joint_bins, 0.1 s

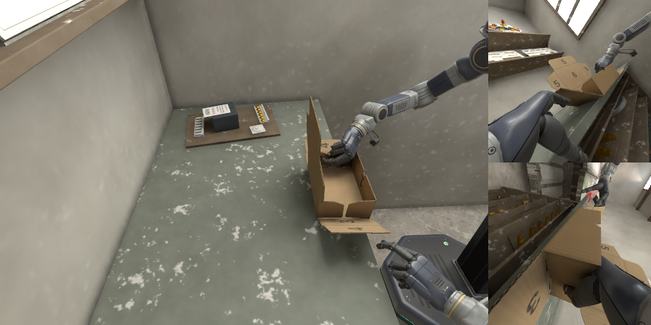R joints 62 40 -90 97 54 -28 -86, 578 -109 897, 88 -2 -47, 3 100 1, 0, tips 16 44 121, 23 57 124, 6 55 124, -10 43 56, -22 42 51. L joints 87 55 -102 69 -24 61 69, 485 288 873, 44 -60 -67, -40 53 -75, 96, tips 15 11 123, 24 -103 125, 7 -105 125, -10 -40 66, -21 -39 60. Torso joints 573. Base. Camera 792 698 1575, 7 -77 -64, -100 -2 -9

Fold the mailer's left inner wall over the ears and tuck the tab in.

128 128 128 128 128 128 128 0 128 128 128 128 128 128 128 127 127 128 128 128 128 128 128 127 128 129 127 128 128 128 255 128 128 128 128 128 128 128 128 128 128 128 128 128 128 128 128 128 128 128
